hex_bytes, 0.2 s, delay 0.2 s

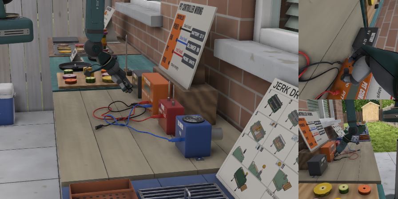R -74 458 1766, 58 72 -39, 29 27 92, 12, tips 17 28 106, 17 66 108, 7 43 74. Base. Camera 514, 0 26 96, 100 -1 0

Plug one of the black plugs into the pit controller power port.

7F983D8617A579793ADF5800800800800800800800800800800800800
